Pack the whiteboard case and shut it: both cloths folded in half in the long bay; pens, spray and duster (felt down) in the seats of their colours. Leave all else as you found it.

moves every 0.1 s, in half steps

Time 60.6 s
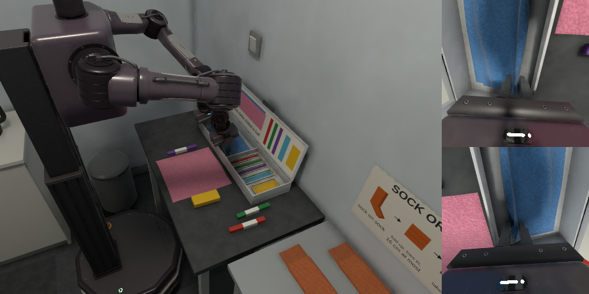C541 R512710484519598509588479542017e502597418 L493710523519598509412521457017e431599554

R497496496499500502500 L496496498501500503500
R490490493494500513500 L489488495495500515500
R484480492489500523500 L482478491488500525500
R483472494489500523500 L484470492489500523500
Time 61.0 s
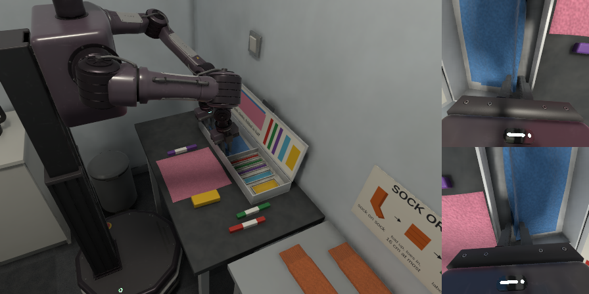C541 R510708483509599505590490543017e502596419 L491707522509600504410510457017e433598553

R487466494492500516500 L487462494492500516500
R493450497496500509500e504472502 L492442494496500509500
R494436490e508462493 L492428489498500504500
R485438466499500502500e512460466 L476442462499500502500
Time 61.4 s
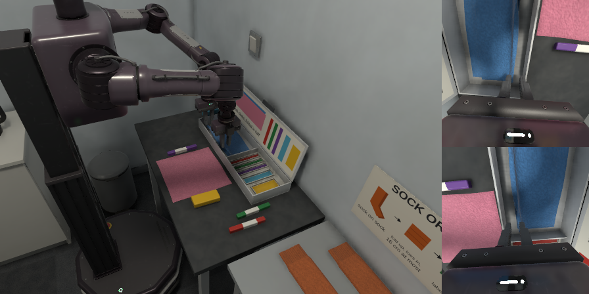C541 R508698482501600500590499543017e503590418 L490696520501600500410501457017e433592555

R475452441 L459464434
R467476420499500502500 L453484422
R464496409 L456498421
R463502407 L457504424e518512480
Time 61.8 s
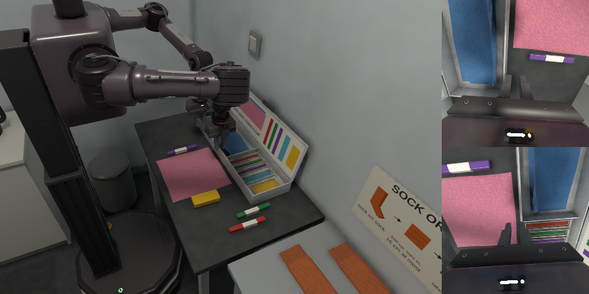C541 R502691466500600500590500543017e506585402 L480691505500600500410500457017e434592553

R460504408 L456504426e524508474
R459504405 L456502430
R462502408 L459502434
R463502416 L461502437
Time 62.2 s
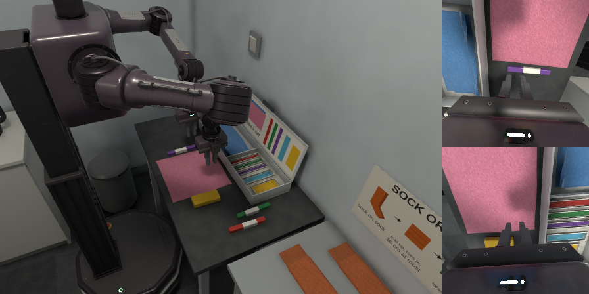C541 R493692445500600500590500543017e504585382 L471692489500600500410500456017e439595548

R467502424e482494436 L466502446e524502469
R475502441 L473502458e525484470
R482502463 L481500471
R490500480 L489500486
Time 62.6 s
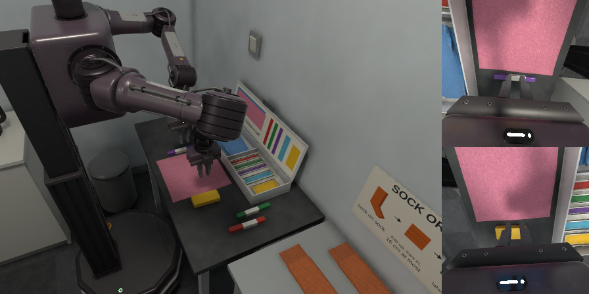C541 R488693432500600500590500543017e500584370 L466692479500600500410501457017e443594542

L493500497
hold
hold
hold
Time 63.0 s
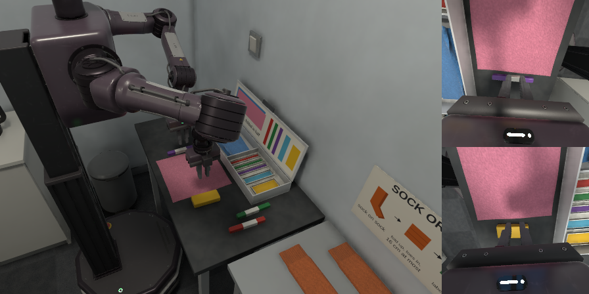C541 R488693431500600500590500543017e500584369 L465693478500600500410500456017e443594542

hold
R497500501
R496500503 L498500504
hold
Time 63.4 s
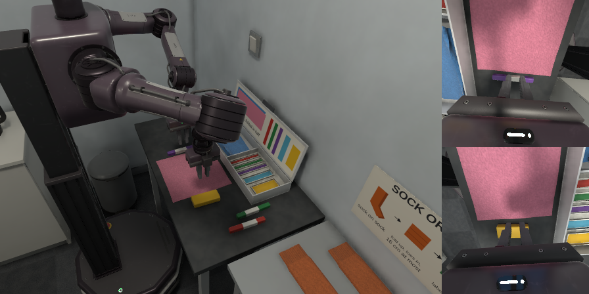C541 R488693431500600500590500543017e500584370 L465693478500600500410500457017e443594542

L496498503
hold
hold
R495516506500500500519 L499516497500502500519
R490534511500502500500 L503536493
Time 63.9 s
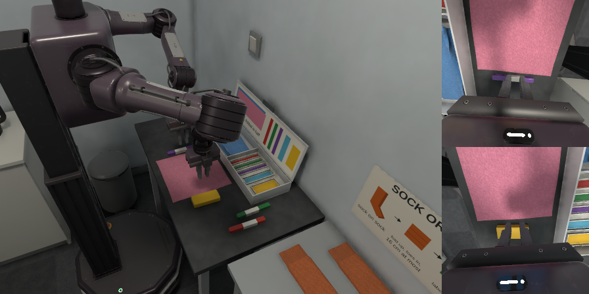C541 R487694432500600500590500543017e500585371 L465694478500600500410500457017e443595542

R489550514 L504552491500502500500
R487558518501502498500 L506558487500504500500
R488552516501502498500 L505552489
R490540511500502500500e499538515 L502542492
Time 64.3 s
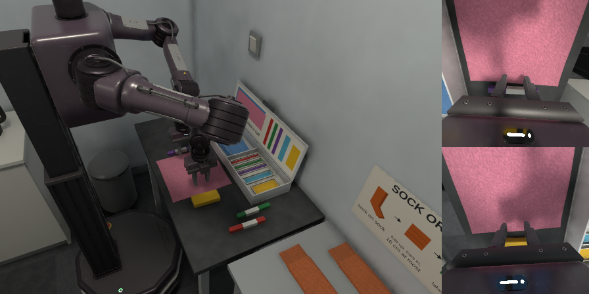C541 R485706435500600500591500542036e502592377 L467706476500600500409500459036e445602537

R495528506500502500500e496532503 L498530495
R496518503e497518505 L499520497
R496514503 L499516502
R497514501 L497514501
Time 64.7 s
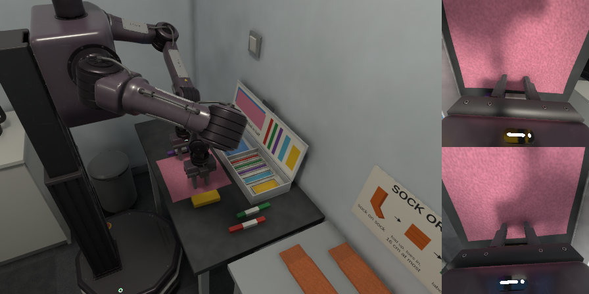C541 R485712436500600500591500541036e502597378 L467712475500600500409500459036e445605535

R497508501 L497508501
L497504501500502500500
hold
hold
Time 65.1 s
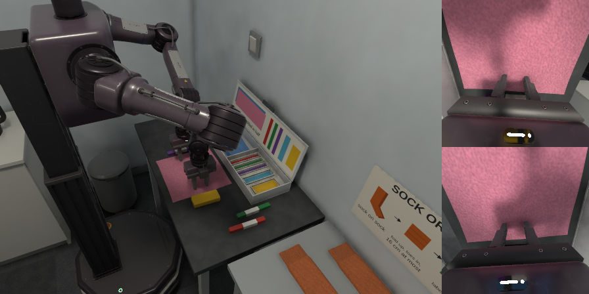C541 R485712436500600500591500541036e502598379 L467712475500600500409500459036e445605534

R497506501500500500490 L497506501500500500490
R497506501500500500490 L497506501500500500490
R497506501500500500490 L497506501500500500490
hold
R500506500500500500490
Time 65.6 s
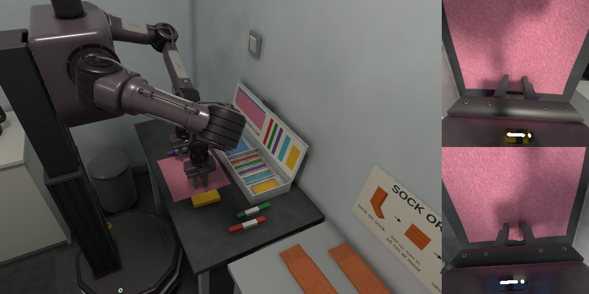C541 R484712436500600500591500541028e502598379 L467712475500600500409500459027e445606534

R500506500500500500490 L497508501500500500490
R498506499501502498490 L497508501500500500490
L497506501500500500490
R500506500500500500490
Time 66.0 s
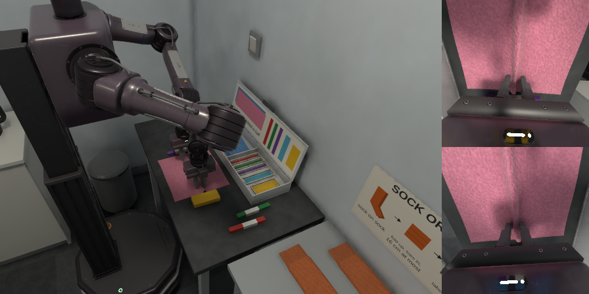C541 R484712436500600500591500541019e502598379 L467712475500600500409500459018e445606534

R502506501500500500491 L497508501500500500491
R502506501501500498495 L497508501500500500491
R502506501501500498495 L497506501500500500491
R502506501500500500495
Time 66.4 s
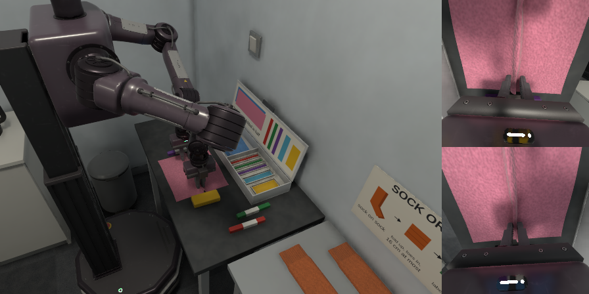C541 R484712436500600500591500541009e502598379 L467712475500600500409500460017e445606534

R502504501 L497504501500500500492
R501492498 L496492503500500500495
R501478498 L498478504500500500495
R498468499 L499468502500500500495
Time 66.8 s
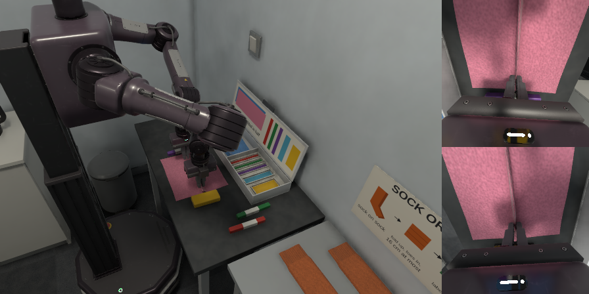C541 R485710436500600500591500541005e502597378 L467710475500600500409500460002e445605535

R496468500 L496468500e505478504
R496480500 L496480500
R497492501
hold
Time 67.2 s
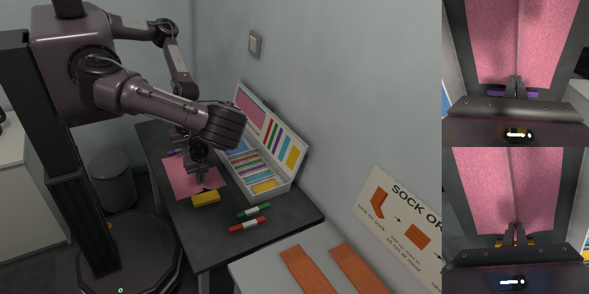C541 R485706436500600500591500541005e501595376 L467706475500600500408500460002e445602536

hold
hold
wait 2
R496500503
hold
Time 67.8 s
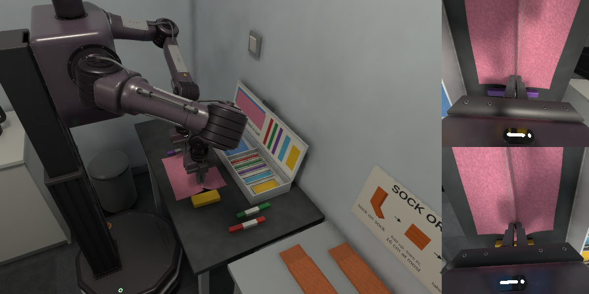C541 R484706436500600500591500541005e502595376 L467706475500600500408500460002e445602536

hold
hold
R498478499 L497478501
R498454499e502472492 L497454501
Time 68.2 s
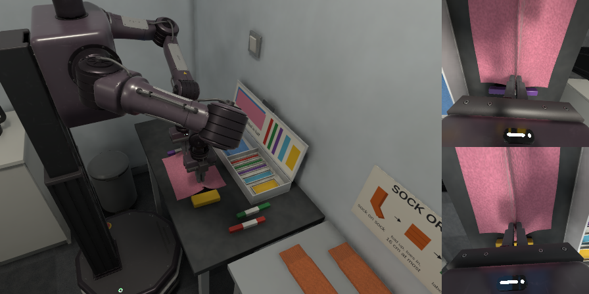C541 R485703436500600500591500541005e501594376 L467703475500600500408500460002e445601536

R497432501 L497434501
R497418501 L497418501
R496410503 L498408504e504434511
R499410511 L500410509e501426512
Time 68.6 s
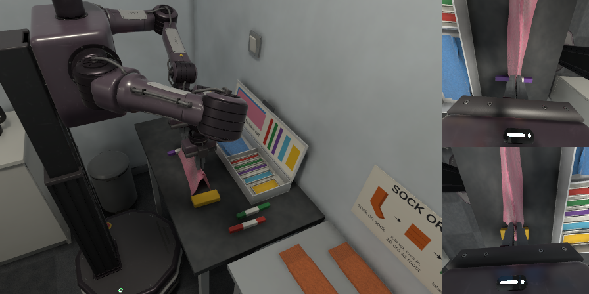C541 R485685437500600501591500541005e501585372 L467684475500600500408500460002e446590539

R506420534501500494500 L506420534503498495500e485444531
R513436562503500490500 L513436560504498491500
R519454585506498487500 L518456582506498487500
R523472595507498486500 L521474594507498486500
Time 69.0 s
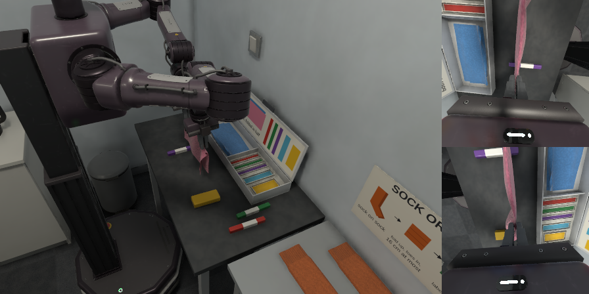C541 R489672451508600504590491542005e504579381 L471672490508600504409509458002e439579548

R527480595508498484500e513482584 L526482594507498486500
R534482592508498484500e505462587 L532482591507500486500
R544484583507500486500e500468573 L541486582507500486500
R555488575507500486500e499486553 L553490574507498486500
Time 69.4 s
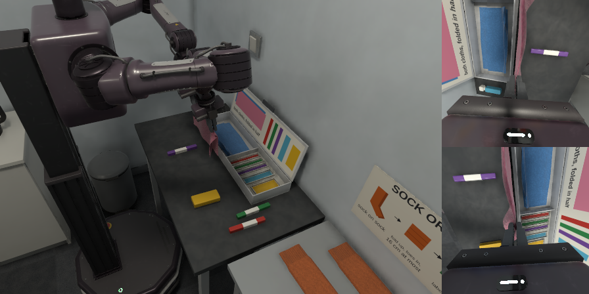C541 R497669471519598508589479542005e505572399 L480669509519598509411521459002e428576559

R565494564507498486500 L565494564507498486500
R573498555506500487500 L572498554506500487500
R576500550508500488500 L574500549506500487500
R578500546508500488500 L576500545506500487500e511500492
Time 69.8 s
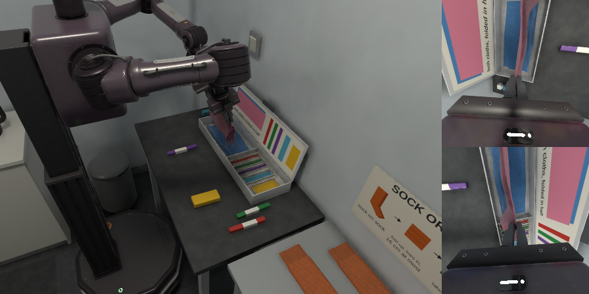C541 R514669484528595513586469541005e505573407 L496669522528595513414531459002e426576560

R577500543506500487500 L576500545506500487500e520500485
R574500544506500487500 L576500545506500487500
R570506543506500487500 L570508543506500487500
R561516538505500489500 L562516537505500489500
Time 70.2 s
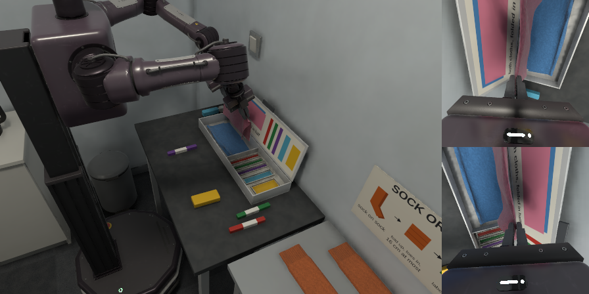C541 R531670494536592517583460539005e504575413 L513670532536592517417540461002e429577558

R540534524503500493500 L540532524503500493500
R518548509 L518548509
R502554501 L503554499
R491556496 L489554495e511524492
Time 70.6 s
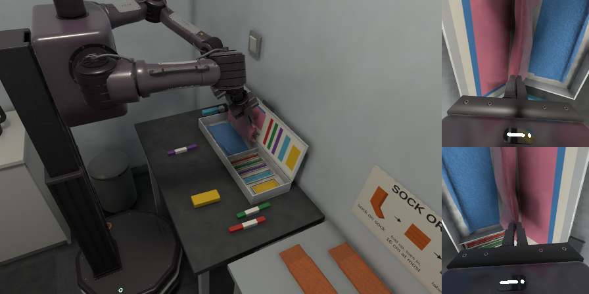C541 R535681497538591518582458539005e504582418 L517681535537591518418542461002e432583556

R475554488498498504500 L475554488498500504500
R462550482496500509500 L465550481496500509500
R458546477497500512500 L457548479495500511500
R456546477496500513500 L455544478495500511500
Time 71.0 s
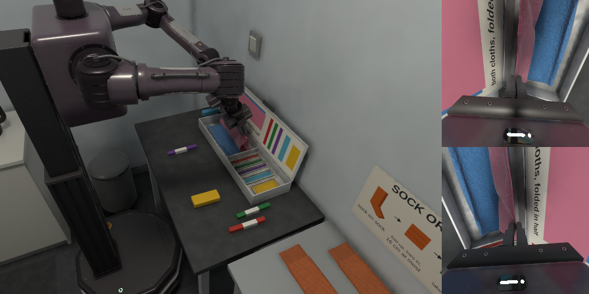C541 R527693493532594516584465540005e503588417 L509693531532594515415535460002e433588555

R455546478494500513500 L453544477495500511500
R455544478495500511500e495522511 L455544478495500511500
R455544478495500511500 L454544480494500513500
R455544478495500511500 L455544478494500513500
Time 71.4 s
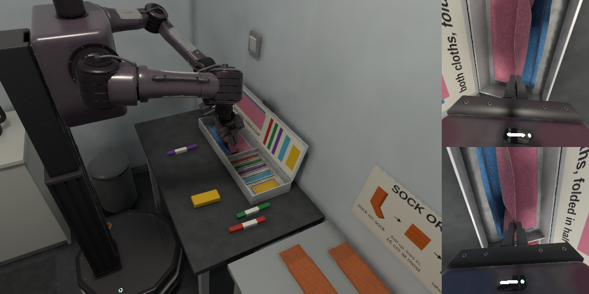C541 R517703488523597511587474542005e503593418 L499703527523597511412525459002e432593555

R462538482496500509500 L462538482496500509500
R469528485497500507500 L469528485497500507500
R483514490497500505500 L482514491
hold
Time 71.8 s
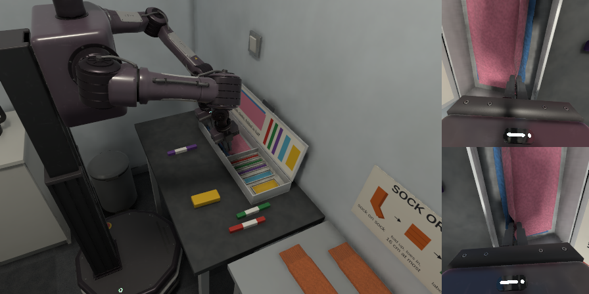C541 R512708486519598509588479542005e502597418 L494708524519598509411521458002e432597554

hold
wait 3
R501498498
hold
R499498497
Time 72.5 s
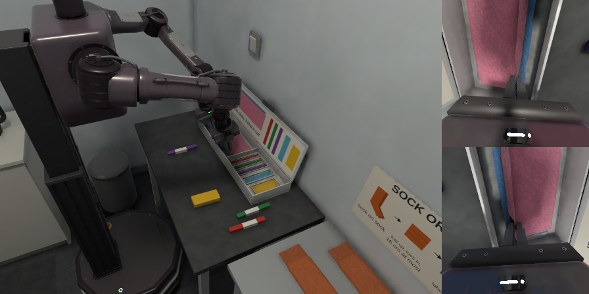C541 R513708486518598509588479542005e502597418 L494708524519598509411521458002e432597554

R499498497
hold
R498498499501500498512 L498498499500500500515
hold
R499498497500500500500
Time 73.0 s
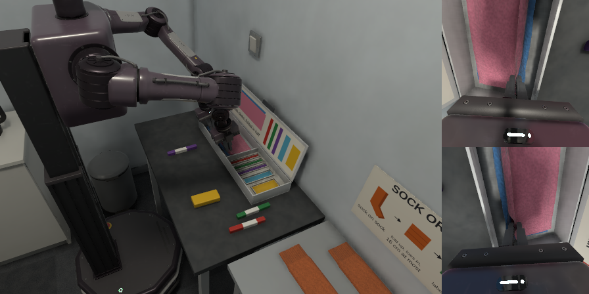C541 R513708486519598509588479542005e502597418 L494708524519598509411521458007e432597554

hold
hold
hold
R495498497499500502500 L497498496499500502500
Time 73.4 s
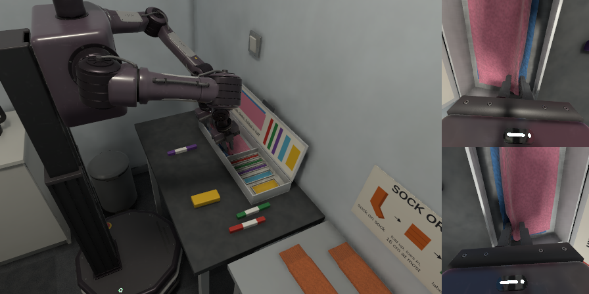C541 R513708485519598509588479542017e502597418 L494708524518598509411520458017e432597554

R484490492494500513500 L486490493494500513500
R475480488489500523500 L475480488489500523500e518490486
R478472490489498523500 L477470489489498523500e517482488
R482464491491498518500 L483464490492496516500
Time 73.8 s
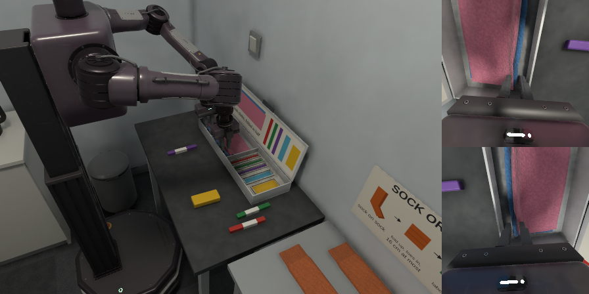C541 R509704484504600502590496544017e502595419 L490704522504600502410504456017e434594553

R489450495495496511500 L489448495496496509500
R494442495498494504500 L493438501497494505500
R488450492499490502500 L489446514498486504500
R483464490499486502500e504472497 L484464528499478502500
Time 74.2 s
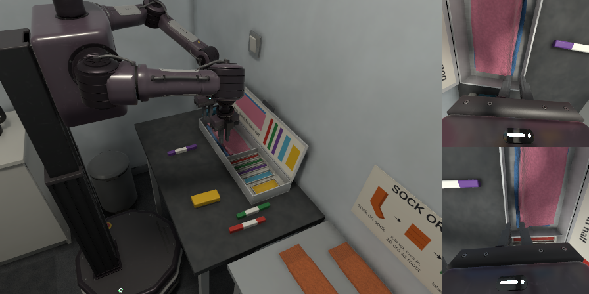C541 R506693482500600500587500549017e504590417 L488692524500600500414500449017e432589556

R479480488500478500500 L479482543500472500500
R474492485500468500500 L475496557500468500500
R468498483500464500500 L471502560500466500500
R467500482498464499500 L471502559502464501500
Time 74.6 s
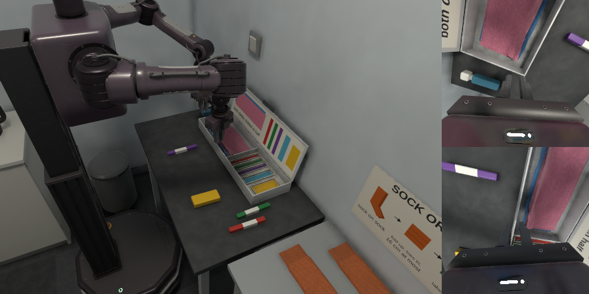C541 R501691479500600500573500569017e504585414 L483691537500600500429500429017e423588563

R466502479498466499500 L471502559502464501500
R465502481500466500500 L473502560500466500500e466498519
R467502482502466501500 L473500560500466500500
R466502479500466500500 L474500559500464500500
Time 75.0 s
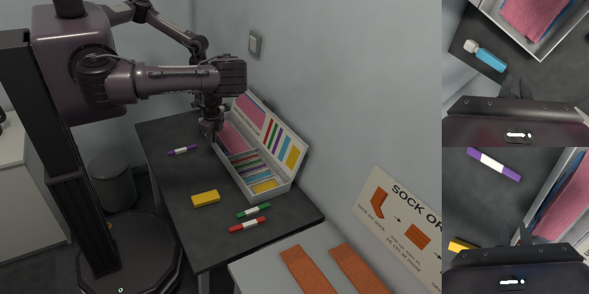C541 R493692475500600500552500585017e505584413 L477692551500600500451500413017e415588568

R466502479500464500500 L471502560500464500500
R467502480500464500500 L471502560500466500500
R467502480500466500500e499488502 L472500558500466500500
R466502479500466500500 L472500558502466501500
